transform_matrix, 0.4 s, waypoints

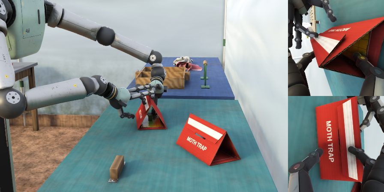R 555 28 888, 58 58 -57, 64 11 76, 59, tips 0 -40 145, 23 103 129, 0 36 147, -23 103 129. L 612 124 881, -3 -90 -43, -2 43 -90, 81, tips 0 50 145, 23 -102 130, 0 -49 147, -23 -103 129. Base. Camera 767 -1473 1319, -12 96 -24, 99 12 -2
right matrix: -0.505 0.637 0.582 0.555 0.806 0.105 0.583 0.028 0.310 0.763 -0.567 0.888; gripper: 0.059; thumb: 0.000 -0.040 0.145; index: 0.023 0.103 0.129; middle: 0.000 0.036 0.147; ring: -0.023 0.103 0.129
left matrix: -0.999 -0.017 -0.032 0.612 0.021 0.434 -0.901 0.124 0.029 -0.901 -0.433 0.881; gripper: 0.081; thumb: 0.000 0.050 0.145; index: 0.023 -0.102 0.130; middle: 0.000 -0.049 0.147; ring: -0.023 -0.103 0.129
base: 0.000 0.000 0.000

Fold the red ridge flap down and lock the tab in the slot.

right matrix: -0.497 0.658 0.566 0.557 0.809 0.114 0.577 0.028 0.315 0.744 -0.589 0.885; middle: 0.000 0.037 0.147
left matrix: -0.999 -0.019 -0.033 0.610 0.021 0.441 -0.897 0.123 0.032 -0.897 -0.440 0.877; gripper: 0.092; thumb: 0.000 0.061 0.143; middle: 0.000 -0.048 0.146
